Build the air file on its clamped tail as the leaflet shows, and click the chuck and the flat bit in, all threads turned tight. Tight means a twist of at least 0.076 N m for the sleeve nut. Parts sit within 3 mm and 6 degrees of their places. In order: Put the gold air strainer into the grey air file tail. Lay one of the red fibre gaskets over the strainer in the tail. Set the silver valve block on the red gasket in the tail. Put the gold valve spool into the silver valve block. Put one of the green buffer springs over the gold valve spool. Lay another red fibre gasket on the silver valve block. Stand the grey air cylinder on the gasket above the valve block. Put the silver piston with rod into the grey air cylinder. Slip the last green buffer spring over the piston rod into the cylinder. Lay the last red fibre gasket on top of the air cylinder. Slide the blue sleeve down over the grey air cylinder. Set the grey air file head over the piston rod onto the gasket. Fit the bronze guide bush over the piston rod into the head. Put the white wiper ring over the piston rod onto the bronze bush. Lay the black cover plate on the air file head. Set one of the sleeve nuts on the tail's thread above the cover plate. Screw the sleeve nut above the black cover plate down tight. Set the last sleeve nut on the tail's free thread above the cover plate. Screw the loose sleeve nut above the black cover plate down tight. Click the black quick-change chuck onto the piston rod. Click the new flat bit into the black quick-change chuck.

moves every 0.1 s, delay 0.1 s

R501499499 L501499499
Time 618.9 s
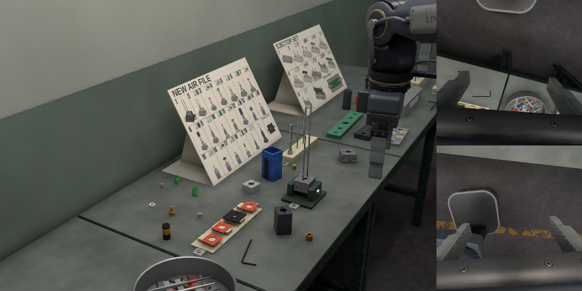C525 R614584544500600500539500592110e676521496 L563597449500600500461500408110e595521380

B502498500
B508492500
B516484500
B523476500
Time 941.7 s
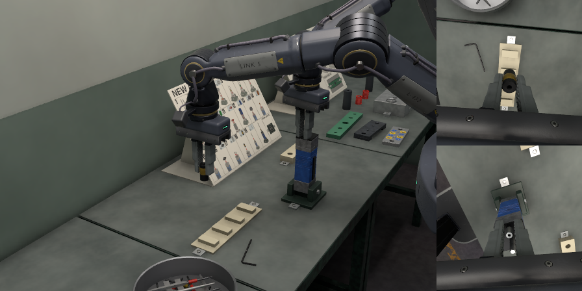C525 R550633560500600499423500563014e616536580 L487630508500600500417500555018e560555484

R505499500500441501500
R504499500500446501486
R503499501500465500500
R502499501500489500500
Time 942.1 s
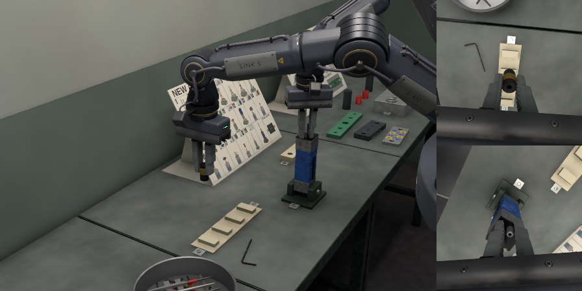C525 R551632560500600500402500483014e615537588 L487630508500600500417500555018e560555484

R500499500500521500500
R499500500500546500500
R498500501500557500500
R498500501500558500500e503500479
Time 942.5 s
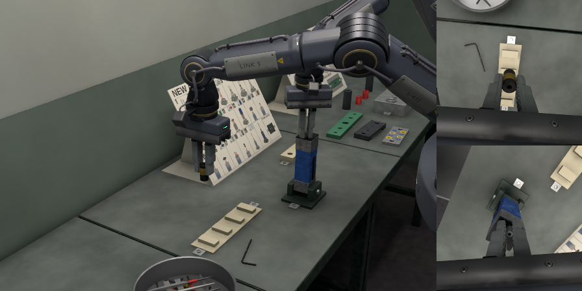C525 R551632560500600500400500506009e615536586 L487630508500600500417500555018e560555484

R498500502500559500500
R498500503500559500500
R499500503500558500500
R499500504500555500510
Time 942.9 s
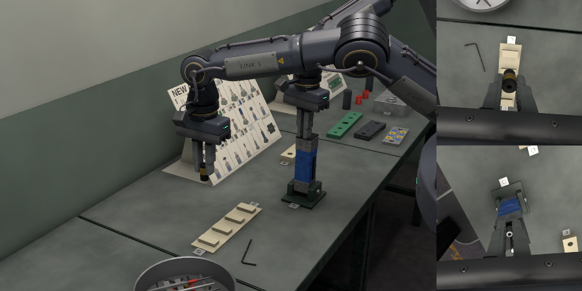C525 R550632560500600499442500581008e617536577 L487630508500600500417500555018e560555484

R500500503500537500505
R500499502500514500500
R500499502500504500500
R501500501
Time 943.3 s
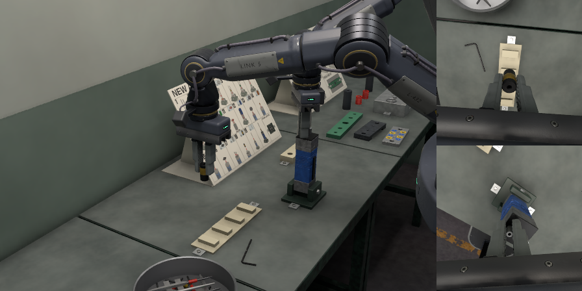C525 R549632561500600499493500600013e618536573 L487630508500600500417500555018e560555484

hold
hold
hold
hold
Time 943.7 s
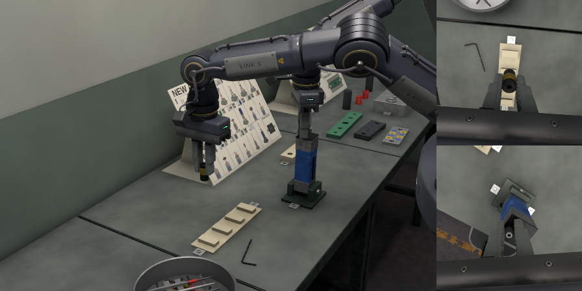C525 R549633561500600499494501600013e618536573 L487630508500600500417500555018e560555484

R502499500500477500500e497501504
R502500498500454500500
R502500498500447501500
R503499498500446501500
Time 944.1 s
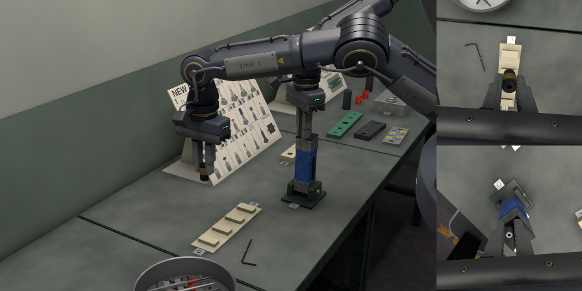C525 R549633561500600499452501588013e617536575 L487630508500600500417500555018e560555484

R504499499500445500500
R505499499500445500500
R504499501500446500500
R504499502500450501486
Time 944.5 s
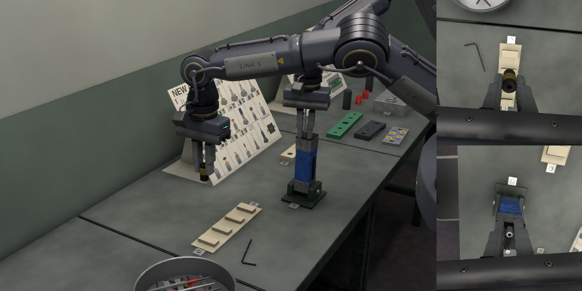C525 R551633560500600500403500525013e616536583 L487630508500600500417500555018e560555484

R503499501500468501500e498501507
hold
R501500500500499500500
R501500501
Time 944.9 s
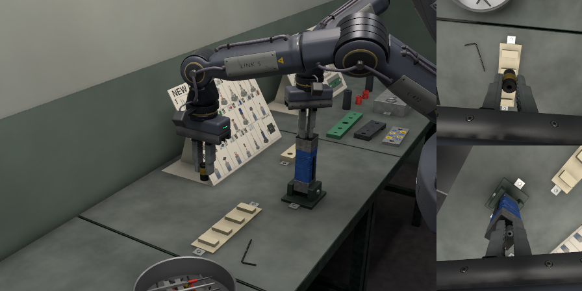C525 R551633560500600500401500486009e615537587 L487630508500600500417500555018e560555484

hold
R501500501500504500500
R501500501500521500500
R500500501500538500500
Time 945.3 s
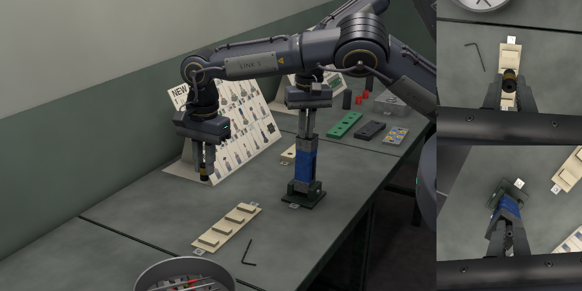C525 R551633560500600500400500493009e615537587 L487630508500600500417500555018e560555484

R500500501500546500500
R499500502500548500500
R500500502500548500500
R500500502500548500500
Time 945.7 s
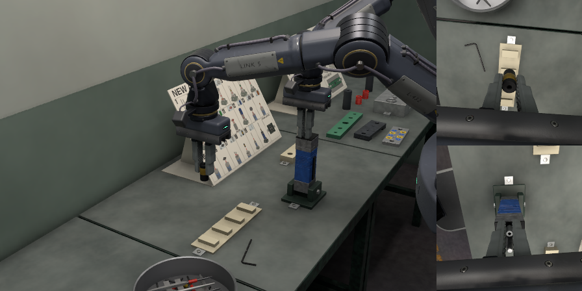C525 R550633560500600500419500558009e616536581 L487630508500600500417500555018e560555484

R500500503500549500500e503501482
R500500503500544500500
R501500502500528500500
R501500502
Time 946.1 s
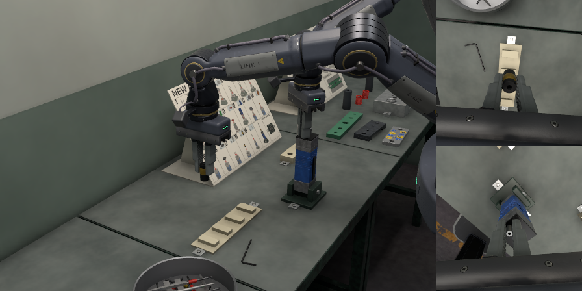C525 R550633561500600500473500596009e618536575 L487630507500600500417500555018e560555484

hold
R501500501500500500500
hold
R501500501500500500510
R501500501500499500505
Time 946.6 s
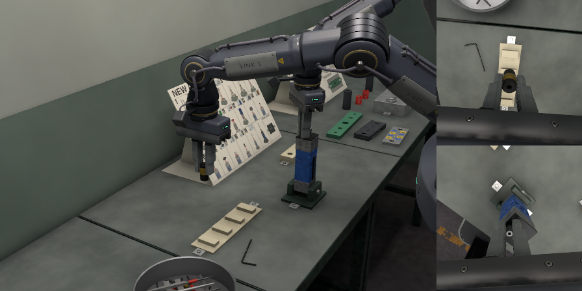C525 R550633561500600500477500597009e618536574 L487630508500600500417500555018e560555484

hold
hold
R501499500500496500500
R502499499500479500500
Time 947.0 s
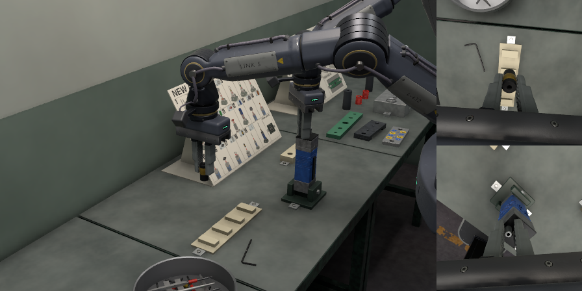C525 R550633561500600500476500597014e618536574 L487630508500600500417500555018e560555484

R503499499500462500500
R503499500500453500500
R503499499500451501500
R503499499500452501500
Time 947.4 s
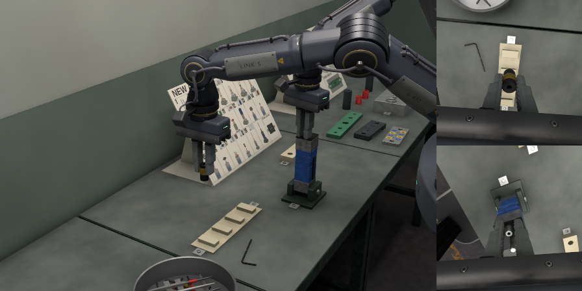C525 R550633561500600500427500569014e617536579 L487630508500600500417500555018e560555484

R503499499500451500500e496502513
R503499500500451500500
R503499500500455500486
R502499501500473500500
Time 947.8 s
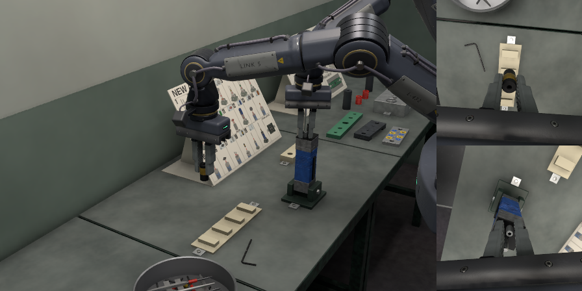C525 R551633560500600500400500503014e616536585 L487630508500600500417500555018e560555484

R501499501499491500500
hold
R501499501500503500500
R501499501500520500500
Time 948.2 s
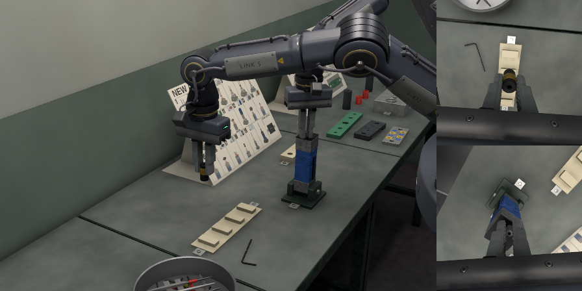C525 R551633560500600499401500487008e615537588 L487630508500600500417500555018e560555484

R500499501500539500500
R499499501500548500500
R499499501500548500500
R499499502500548500500e503500481
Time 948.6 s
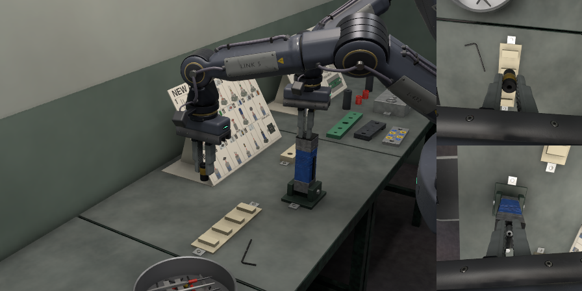C525 R550633560500600499410500543008e616536584 L487630508500600500417500555018e560555484

R499499502500548500500
R500499502501549500500
R500499503500545500500
R500499502500528500500
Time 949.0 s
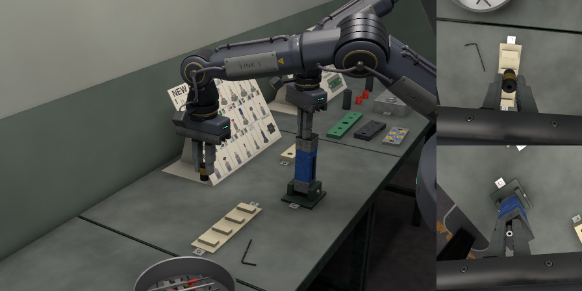C525 R550633561500600500461500592009e617536576 L487630508500600500417500555018e560555484

R501499502500510500500
hold
hold
hold
